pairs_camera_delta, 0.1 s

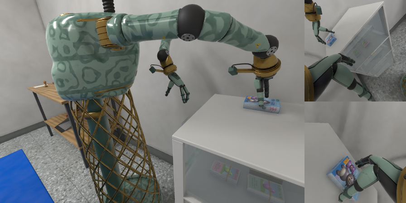R 380 -8 485, 22 94 25, 63 -33 71, 81, tips 13 -10 103, 18 89 104, 3 89 105. L 110 -19 664, -5 89 46, -78 -32 54, 81, tips 13 10 103, 18 -89 104, 3 -90 105. Camera 446, -9 -93 -36

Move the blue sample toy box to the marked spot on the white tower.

R: position x=+1 y=+11 z=+4 rotation rx=+0.0 ry=+0.1 rz=-0.1 thumb thumb_x=+0 thumb_y=+0 thumb_z=+0 index index_x=+0 index_y=+0 index_z=+0 middle middle_x=+0 middle_y=+0 middle_z=+0 | L: position x=+0 y=+0 z=+0 rotation rx=+0.1 ry=+0.0 rz=+0.0 thumb thumb_x=+0 thumb_y=+0 thumb_z=+0 middle middle_x=+0 middle_y=+0 middle_z=+0
